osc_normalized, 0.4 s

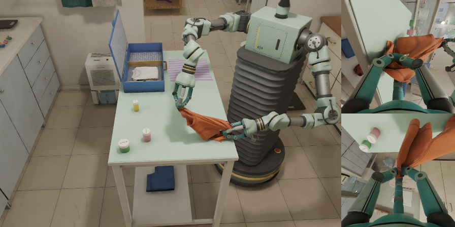R 747 -103 1059, 51 10 -85, -9 99 6, 1, tips 0 -5 147, 8 7 148, -7 6 149. L 592 77 879, 67 -69 -28, 54 20 81, 0, tips 0 4 148, 6 -3 148, -6 -4 150. Base. Camera 1491 516 1855, -56 -50 -66, -67 75 -1

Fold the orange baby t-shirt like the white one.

[0.000, 0.000, 0.000, 0.000, 0.000, 0.000, 0.31, 0.000, 0.000, 0.000, 0.000, 0.000, 0.000, 0.000, 0.000, 0.000, 0.000, 0.000, 0.000, 0.000, 0.000, 0.000, 0.21, 0.000, 0.000, 0.000, 0.000, 0.000, 0.000, 0.000, 0.000, 0.000, 0.000, 0.000, 0.000]
